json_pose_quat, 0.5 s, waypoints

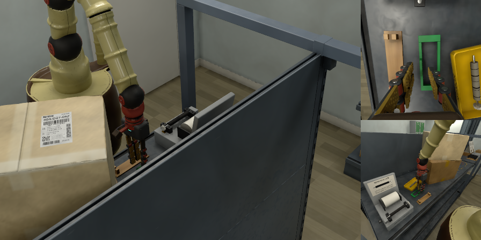R 510 -40 70, -1 0 -100, 99 10 -1, 31. Camera 1644 -802 1236, -61 52 -59, 67 74 -5
{"arm": {"position": [0.510, -0.040, 0.070], "rotation": [0.004, -0.670, -0.742, 0.003], "gripper": 0.031}}

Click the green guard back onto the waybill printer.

{"arm": {"position": [0.511, -0.040, 0.038], "gripper": 0.000}}
